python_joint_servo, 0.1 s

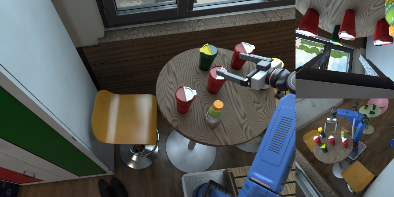R joints 126 -21 90 57 79 -60, 236 -509 1247, 46 -77 -43, 86 51 0, 127. Camera 593 4 1907, 0 -52 -86, -99 10 -7
arm.servo_j([2.192, -0.363, 1.571, 1.001, 1.386, -1.054])
arm.gripper.move(0.127)

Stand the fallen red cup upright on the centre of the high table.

arm.servo_j([2.179, -0.346, 1.514, 0.955, 1.417, -1.012])
